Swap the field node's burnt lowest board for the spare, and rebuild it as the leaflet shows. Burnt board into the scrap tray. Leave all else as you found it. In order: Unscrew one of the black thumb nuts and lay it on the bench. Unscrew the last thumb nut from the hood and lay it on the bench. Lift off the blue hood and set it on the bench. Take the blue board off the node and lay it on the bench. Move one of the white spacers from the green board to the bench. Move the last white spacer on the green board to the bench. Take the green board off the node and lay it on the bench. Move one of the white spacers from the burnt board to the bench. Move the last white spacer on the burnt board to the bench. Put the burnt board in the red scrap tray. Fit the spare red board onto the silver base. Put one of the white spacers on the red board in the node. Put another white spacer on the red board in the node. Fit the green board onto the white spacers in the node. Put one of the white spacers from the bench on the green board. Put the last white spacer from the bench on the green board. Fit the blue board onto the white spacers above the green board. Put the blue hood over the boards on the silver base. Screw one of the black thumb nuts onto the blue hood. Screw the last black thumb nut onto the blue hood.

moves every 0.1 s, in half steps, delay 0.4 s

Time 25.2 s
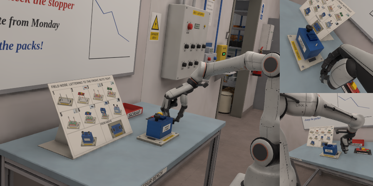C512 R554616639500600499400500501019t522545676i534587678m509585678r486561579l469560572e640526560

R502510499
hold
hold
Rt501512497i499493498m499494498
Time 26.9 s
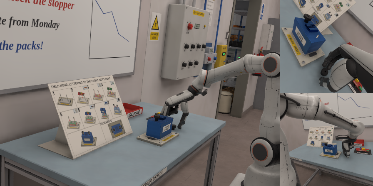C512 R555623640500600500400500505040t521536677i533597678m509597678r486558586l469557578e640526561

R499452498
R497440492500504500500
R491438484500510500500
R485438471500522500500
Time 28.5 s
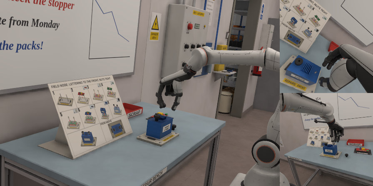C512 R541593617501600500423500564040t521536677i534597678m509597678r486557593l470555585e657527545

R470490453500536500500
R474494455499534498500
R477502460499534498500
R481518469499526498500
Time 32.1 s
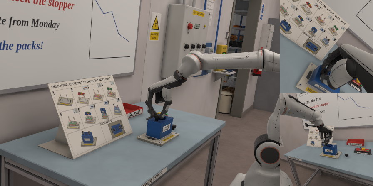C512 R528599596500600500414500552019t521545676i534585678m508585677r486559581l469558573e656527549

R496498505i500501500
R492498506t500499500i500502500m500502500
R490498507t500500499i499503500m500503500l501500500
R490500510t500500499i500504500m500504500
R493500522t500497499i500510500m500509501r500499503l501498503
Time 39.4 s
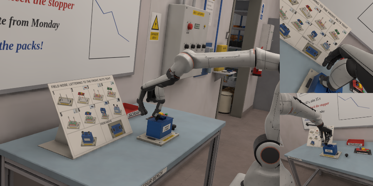C512 R522598596499600500415499552038t525538676i534598679m509597678r486557594l470555585e653526550

hold
hold
hold
hold
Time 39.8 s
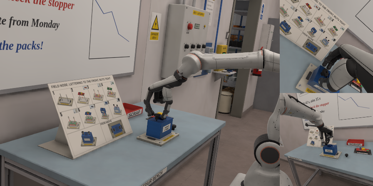C512 R528598596499600500415499552043t522533677i534598679m509597678r486557594l470555585e657527549

Rt500505500i500495500m500496500
Rt500506500i500493500m500495500
Rt500506500i500493500m500495500
Rt500506500i500493500m500495500
Rt499505500i500493500m500495500
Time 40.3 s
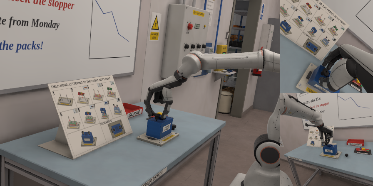C512 R528598596500600500415500552040t522535677i534598679m509597678r486557594l470555585e656527549

Rt499506500i500493500m500495500
Rt500501499i500498499m500494500
Rt500504499i499496499m500499500
Rt501511497i499494498m500497498r500501498l500501498
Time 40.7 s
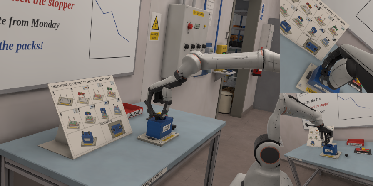C512 R528598596500600500415500552024t522543677i534588679m509590678r486557594l470555585e656527549

Rt501516496i498492498m499495497r500500496l501500496
Rr500500496l501501496
R503496501r500500496l501501496
R503494501500496500500i499491497r500500496l501501496
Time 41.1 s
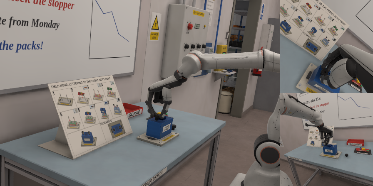C512 R528598596500600500415500552021t521544677i534585679m509587679r486557594l470555585e656527549

R501494502500478500500t502514496m500494497r500500496
R501498502500458500500r500501496l500501497
R501500502500450500500t502516495m500493497r499501496l500500497
R502500503500450500500t502518495i498490497m500492497r499501496l500501497
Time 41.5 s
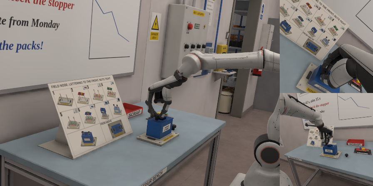C512 R528598596500600500414500552019t521546677i534585679m508587678r486557588l470556579e657527549

R502500503500448500500r499501497l500501497
R501500502498446501500t502518495r500502498l500501498
R501498502498446501500i497490497r500502498l500501498
R501498502497446499500
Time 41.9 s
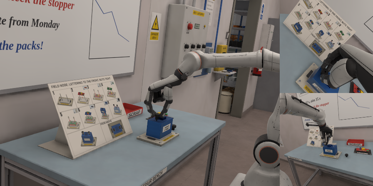C512 R528598596500600501403500523018t521546677i535584678m509587677r486558583l470557575e654527549

R501500502497440499500r499502499
R501502502497432499500
R501502502499424498500
R501500502499418498500
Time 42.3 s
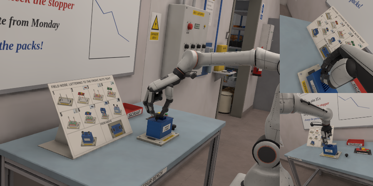C512 R528597596500600501402500482018t521546677i534585679m509587678r486559580l469559572e646526552

R499500503498418497500
R499500503498444497500
R500502500498478497500
hold
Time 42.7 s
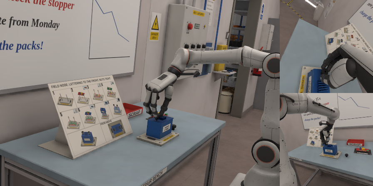C512 R528597596499600501424500435018t521547677i534585679m509587678r485561580l469559572e632527562

hold
R499478496
R495460489499504498500
R491466484500514500500
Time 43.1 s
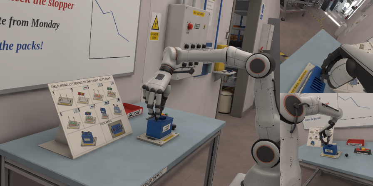C512 R528598596499600501450500413018t521547677i534585679m509587678r485561580l469559572e625529567

R490488482500524500500
R490498478500532500500
R486504473501536502500
R484508470499536503500
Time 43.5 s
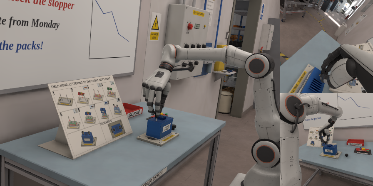C512 R527592595500600500448500415018t521547677i534585679m509587678r485561580l469559572e625529566

R484510470499536503500
R482514466499538503500
R479516463502538503500
R481526462502538503500
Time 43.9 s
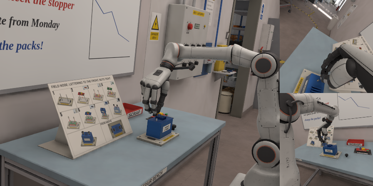C512 R524593589501600500429501430018t521547677i534585679m509587678r485561580l469559572e631527561

R481532462501536504500
R482536466501536504500
R483538468501536504500
R484540470501538504500
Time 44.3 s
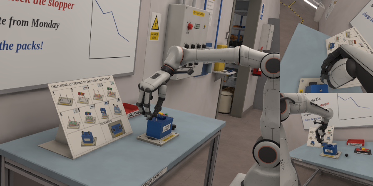C512 R519596582501600500412501452018t521547677i534585679m509587678r485561580l469559572e638526556

R484542470501536502500
R484554470501534502500
R482564471502530503500
R490558478502520503500
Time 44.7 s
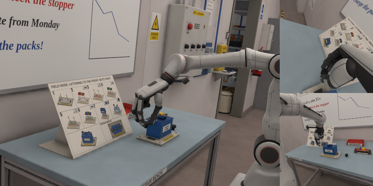C512 R515605575501600500402501479018t521547677i534585679m509587678r485561580l469559572e642526554

R496542488
R501528497499502503500
R503518501
R503508501
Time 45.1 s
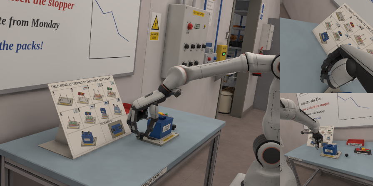C512 R510617569501600500400501503018t521547677i534585679m509587678r485561580l469559572e641526554

hold
hold
Rt500509498i499494499m500496499
Rt501500500i500500501m500499500
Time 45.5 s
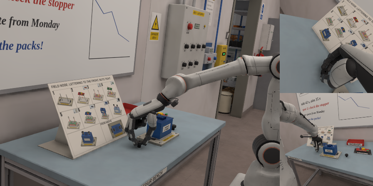C512 R510623568500600500400500505018t521546677i534585679m509587678r485561580l469559572e640526554

Rt500499500i500501500m500501500
Rt500499500i500502500m500502500
Rt500499500i500502499m500503500
Rt500498500i500503500m500503500
Rt500492500i499511499m500509500r500499502l501498505
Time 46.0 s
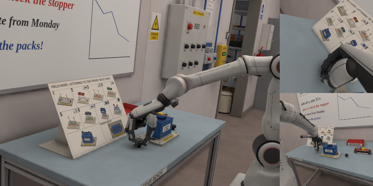C512 R510623568499600500400499505020t521545677i534585680m509587678r485561580l469559572e640526554

Rt500487500i499515499m500513500r500497509l500498505
Rt500484499i500516499m500516500r500499507l501498508
Rt500484500i500516500m500516500r500499503l501499506
Rt500483500i500516500m500517500r500500503l501499506
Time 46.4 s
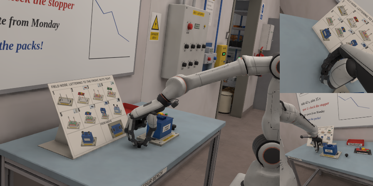C512 R510623568500600500400500505026t521543677i534589679m509591678r485561580l469559572e640526554

Rt501483500i500516500m500517500
Rm500510500r500500503
Rm500504500r500500503l501500501
Rt500499500
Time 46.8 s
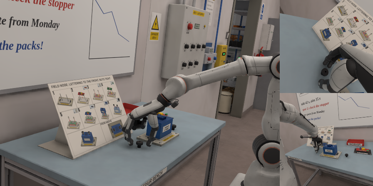C512 R510623568500600500400500505066t521524677i534610678m509611678r486559587l469556581e640526554

Rr500499502
R501486502r500499502
R501462502
R506442505500502500500
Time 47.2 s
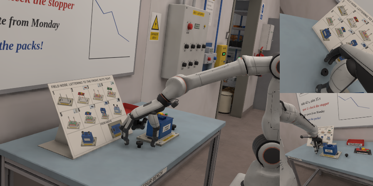C512 R510623568500600500400500505092t522509677i534623678m509624678r486558592l470555584e640526554

R511434512500506500500
R518430526500510500500
R529424546499518498500
R537428557499522498500
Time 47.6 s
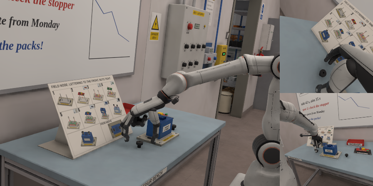C512 R510616568499600500400499506092t521510677i534623678m509624678r486557594l470556584e643526554

R539438560502520499500
R541454564502522499500
R543472570501526497500
R549482578501530497500
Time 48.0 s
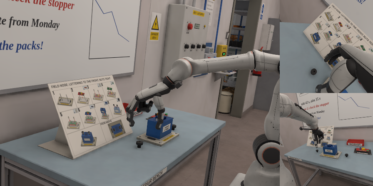C512 R516601577499600499402499518092t521510677i534623678m509624678r486557594l470556584e650526552

R555486586502534499500
R550498580502530499500
R538520559502522496500
R522544536502514496500
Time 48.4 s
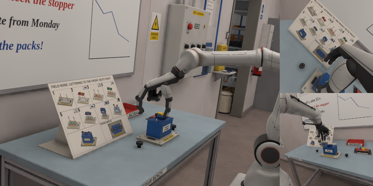C512 R525593591499600499407499536092t521510677i534623678m509624678r486557594l470556584e656527549

R509558516
R505562504
R503554501
R502536499
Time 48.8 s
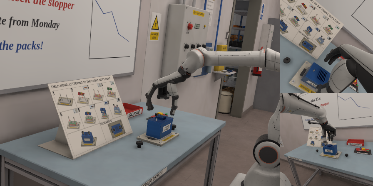C512 R533597605499600499415500552092t521510677i534623678m509624678r486557594l470556584e657527547

R500516500
hold
R503498501
hold
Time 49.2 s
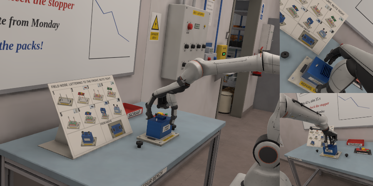C512 R534608605500600500415500552092t521510677i534623678m509624678r486557594l470556584e656527547

Rt500505500i500495500m500495500
hold
Ri500495500m500495500
Rt500504500i500495500m500495500
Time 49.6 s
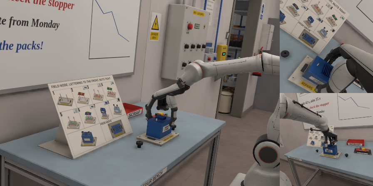C512 R534609605500600500415500552092t521510677i534623678m509624678r486557594l470556584e656527547

Rt500504500i500495500m500495500
Rt500504500i500495500m500495500
Rt500504500i500495500m500495500
Rt500504500i499500500m500495500
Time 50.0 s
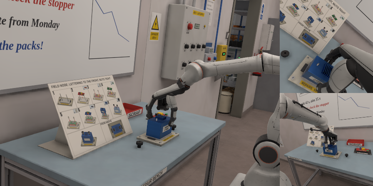C512 R534609605500600500415500552080t522515677i534616678m509617678r486557594l470556584e656527547

Rt500504500i500501500m500501500
Rt500504500
Rt500503500i500497500m500497499
Rt500510499i500494500m500492499r500500497l500500497
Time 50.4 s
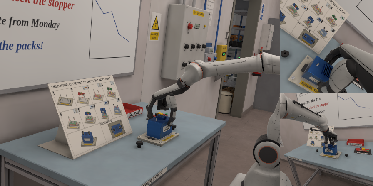C512 R534609605500600500415500552071t522520677i534612678m509612678r486557594l470556584e656527547

Rt501516498i499490499m500489498r500500496l501500496
Rt501518497r500500496
R500486500t501519497i499490499m500489498r500500496l501501496
R500464500r500500496
R501442502r500501496l501501497
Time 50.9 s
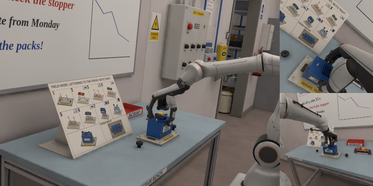C512 R534609605500600500415500552067t522523677i534611678m509611678r486557591l470556582e656527547

R503430501r500501496l500501497
R501428502
R500430500r500501496l500501497
R503434505
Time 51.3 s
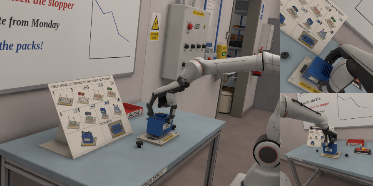C512 R534602605500600500415500552067t522523677i534611678m509611678r486557586l470557578e657527547

R508436512r499501497l500501498
R520452530
R537476554r499502498l500501499
R550498572
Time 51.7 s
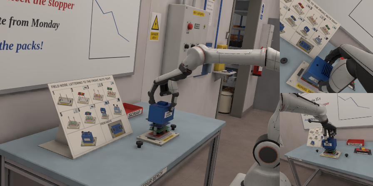C512 R534588605500600500415500552067t522523677i534611678m509611678r486558582l470558574e658527547

R556506581
R559514583
R561524585
R557534582502502499500
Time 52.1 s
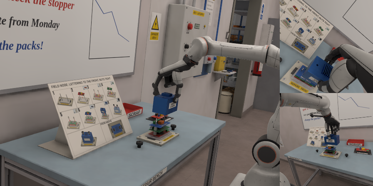C512 R541582616500600500415500552067t522523677i534611678m509611678r485560580l469559573e657527545

R553544577
R552550576
R554554575
R554552575
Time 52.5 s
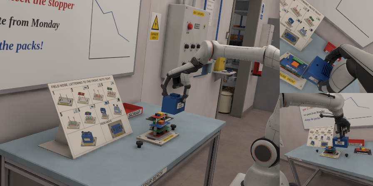C512 R553587634499600499415500552067t522523677i534611678m509611678r485560580l469559573e652527544

R549550571
R548550569
R545546561
R533536545
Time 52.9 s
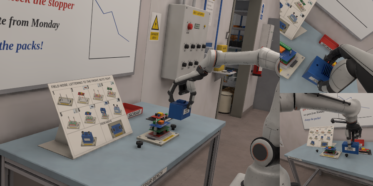C512 R565599651499600499415500552067t522523677i534611678m509611678r485560580l469559573e647526549

R519528524
R508522509
R501516502
R499510498
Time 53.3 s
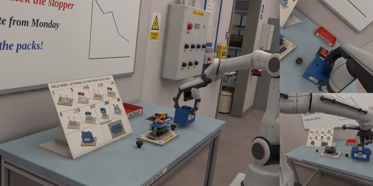C512 R574609664499600499415500552067t522523677i534611678m509611678r485560580l469559573e643526558

hold
hold
R501506497t500510499i500496499m500495499
Rt500499500i500499500m500499500
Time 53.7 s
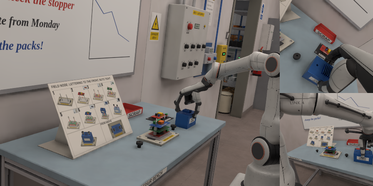C512 R575613666499600500415499552067t522522677i534610678m509610678r485560580l469559573e642526559

Ri500501500m500501500
Rt500499500i500502500m500502500
Rt500498500i500502500m500502500
Rt500497500i500503500m500502500
Rt500492500i500507500m500507500r500500504l501498503
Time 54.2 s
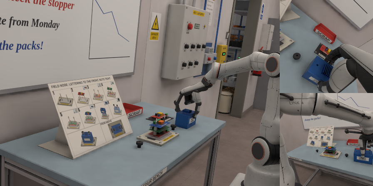C512 R575613666500600500415499552070t522521677i534611678m509612678r485560580l469559573e642526559

Rt500490500i500510500m500510500r500498505l501497505
Rt500493500r501496506l501497508
Rr500498508
Rt500499500l500500504
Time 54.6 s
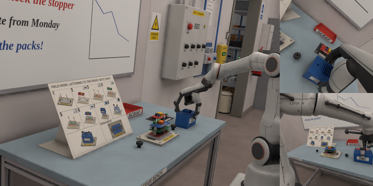C512 R575614666500600500415500552077t522517677i534616678m509615678r485560581l469559573e642526559

Rr500501505l500500502
R500488500r500500503l501500503
R500470500r500500503l501500502
R502456499l501500502
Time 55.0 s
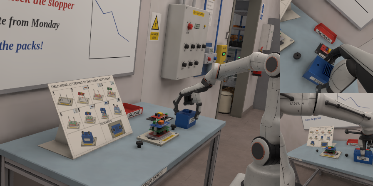C512 R575614666500600500415500552092t521510677i534623678m509623678r486557590l469556581e642526559

R502448499
R501450502
R500458500
R502474499
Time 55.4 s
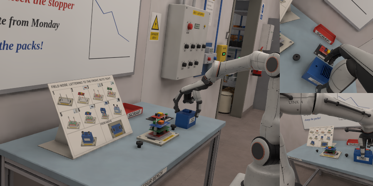C512 R575608666499600500415499552093t521510677i534623678m509623678r486557594l470556584e642526558

hold
R500498500
hold
hold
